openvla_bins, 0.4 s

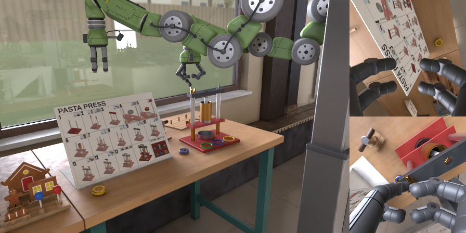R 73 -153 1270, 3 96 29, 100 -4 3, 0, tips 0 -3 148, 18 11 109, -18 11 108, -18 -11 108. L -269 -160 1005, 1 96 27, 24 26 -94, 29, tips 19 23 131, 18 -23 131, -18 -23 131, -18 23 130. Base. Camera 509, -2 -96 -28

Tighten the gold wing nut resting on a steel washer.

133 124 118 128 128 128 0 128 129 127 128 128 128 128 128 128 128 128 128 128 128 128 128 128 128 60 128 128 128 128 128 128 128 128 128 128 128 128 128 128 128
